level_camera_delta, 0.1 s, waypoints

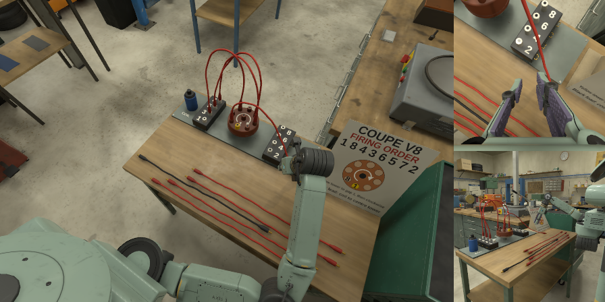R 203 709 345, -2 92 39, 100 1 4, 27. Base. Camera 851, -1 86 51, 100 1 0

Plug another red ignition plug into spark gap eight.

R574535450467462491500 B500499500
